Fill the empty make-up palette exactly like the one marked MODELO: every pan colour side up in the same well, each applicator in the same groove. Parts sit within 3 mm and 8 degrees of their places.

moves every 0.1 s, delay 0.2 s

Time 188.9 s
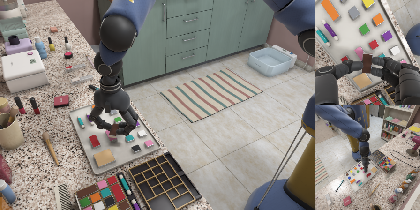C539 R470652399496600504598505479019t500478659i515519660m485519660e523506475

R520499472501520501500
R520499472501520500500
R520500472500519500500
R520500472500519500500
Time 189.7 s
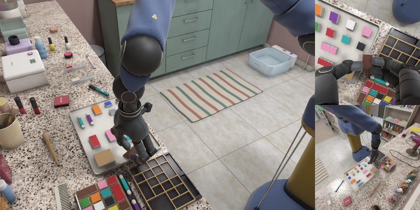C539 R486654376497600509570509429019t500478659i515519660m485519660e518506454

R507505490500514500500e488520496
R505504495500509500500e490518500
R503503498500505500500e493513500
R502500499
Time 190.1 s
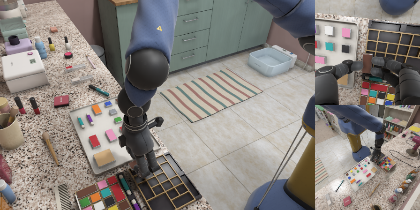C539 R490657370499599511551509414019t500478659i515519660m485519660e514511451

R502499499
R502499499
hold
hold
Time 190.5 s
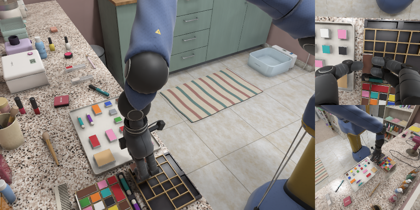C539 R490657370500599511548510413019t500478659i515519660m485519660e514512451

hold
R502500500
R502502500501501499500
R502503501
R502503500
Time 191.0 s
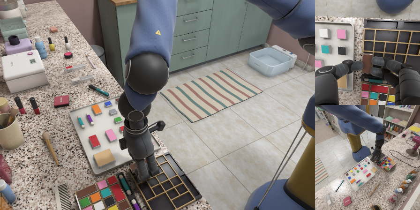C539 R490658370500599511548510413019t500478659i515519660m485519660e513513450

R502503500
R501501499
R500500498
R500500499497500500500
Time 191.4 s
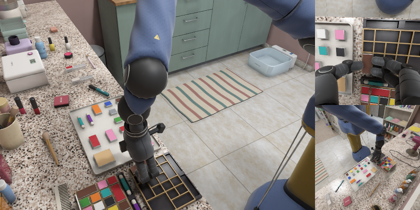C539 R490660370501599512548510413019t500478659i515519660m485519660e513514449

R501501500495500500500
R502502502494500500500
R502501501493500500500
hold
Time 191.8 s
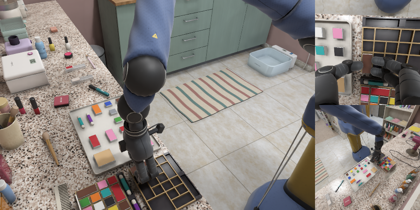C539 R490661370501600506548505412019t500478659i515519660m485519660e512516455

R501499500
hold
hold
Rt500505498m500496498
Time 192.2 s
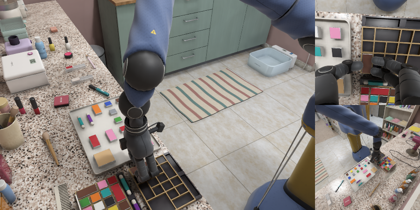C539 R490662370501600502548501412019t500478659i515519660m485519660e512517459

R501500500t500502499i500498499m500498499
R501499500t500499500i500501500m500501500
R501496501t500498500i500502500m500502500
R502491502t500496500i500504500m500504500
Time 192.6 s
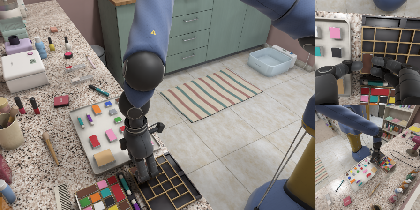C539 R490662370501600502548501412019t500477659i515519660m485519660e512518459

R503485503t500498500
R504481510
R506480519499500501500
R508485530i500501500m500501500
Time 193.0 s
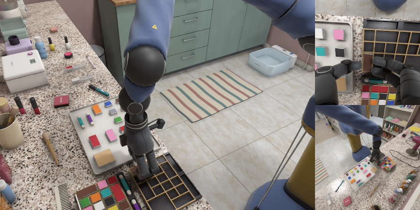C539 R491657372501600502548501412025t500475659i515522660m485522660e514515463

R510491537
R510497538e508513541
R510501535
R508505528
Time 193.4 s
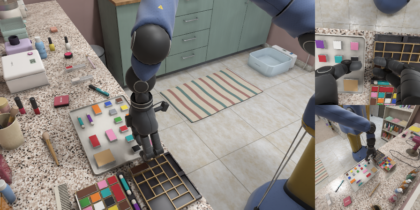C539 R494653386500600500548500412026t500475659i515523660m485523660e519518481

R506508520
R505508513500500500500
R503507507
R501503503
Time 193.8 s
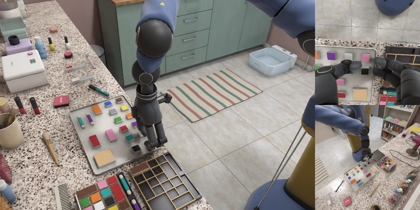C539 R496656395500600500548500412026t500475659i515523660m485523660e520522491

R501500501
hold
hold
hold
R502506500
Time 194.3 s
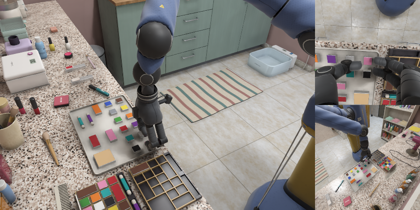C539 R496658396500600500548500412026t500475659i515523660m485523660e520523492

R502512500
R502511500
R501506499t500505500i500496500m500496500
Ri500495500m500495500
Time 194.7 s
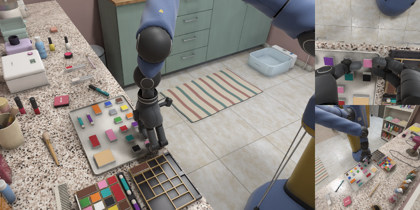C539 R497662397500600500548500412026t500475659i515523660m485523660e519525490

R501499500t500505500
Rt500499500i500499500m500499500
R501499500t500501498i500499499m500499499
Rt500502498i500498499m500498499
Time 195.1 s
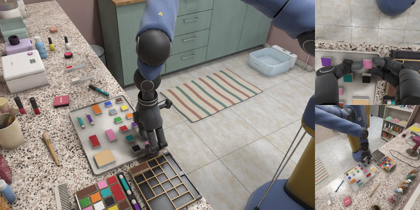C539 R497662396500600500548500412019t500478659i515520660m485520660e519525490

hold
R501497500t500503499i500497499m500497499
R501491499501500500500t500504498
R502484496502500500500i500496499m500496499
R503478487503499499500t500505498
R505476478504499499500t500506497i500495498
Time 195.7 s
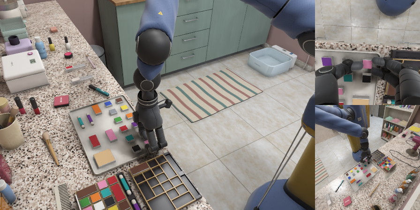C539 R496660396500600501548501412019t500478658i515520660m485520660e519523489

R506483468505500499500m500495498
R507494463505500498500t500507497
R507502465504500498500
R506507473504500499500
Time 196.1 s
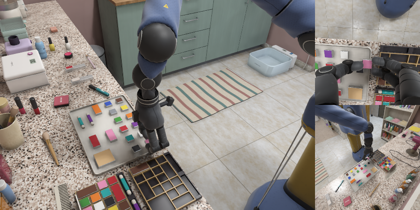C539 R498653386502600507548505413019t500478659i515519660m485519660e517513470

R504508484503500499500
R503507492
R502504497500500500500
R501501499
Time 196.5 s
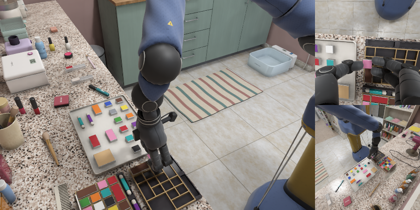C539 R500657376504599513548510413018t500478659i515519660m485519660e515512456

hold
R502500500
hold
hold
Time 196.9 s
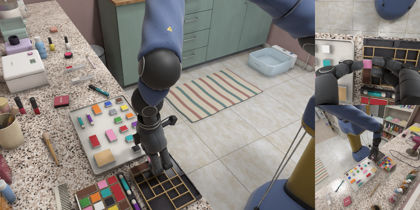C539 R500658375504599513548510413018t500478659i515519660m485519660e515512455

R501498500
hold
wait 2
R501500500e496506500
R501502501e496507500
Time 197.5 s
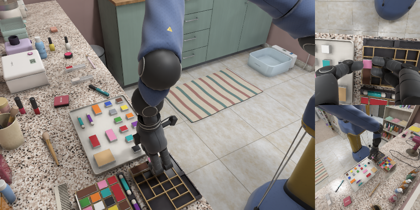C539 R500658375504599513548509413018t500478659i515519660m485519660e515512455

R501504501e497506499
R501503500e498504498
R501500498e498503497
R500499497e497504499
